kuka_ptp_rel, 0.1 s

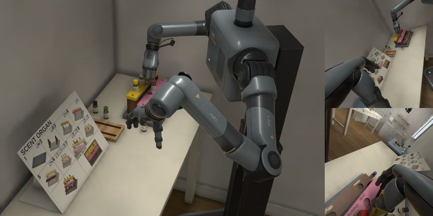R joints -40 48 23 123 89 -76 -71, 286 -411 188, -1 -1 -100, 40 92 -1, 33, tips 16 22 124, 26 71 125, 6 72 125, -13 40 63. L joints 7 59 22 127 101 -99 -28, 430 302 454, 1 0 -100, -36 93 -1, 96, tips 17 13 122, 29 -106 123, 6 -107 125, -18 -107 121. Torso joints 857. Base. Camera 619 1311 1308, -18 -79 -59, -98 19 4

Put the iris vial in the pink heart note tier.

R: PTP_REL {A1 3.69, A2 1.75, A3 -4.38, A4 0.51, A5 0.08, A6 -1.42, A7 -1.46}
R: GRIP(34.3)
L: PTP_REL {A1 -0.11, A2 -0.02, A3 0.16, A4 0.18, A5 0.05, A6 -0.03, A7 0.08}
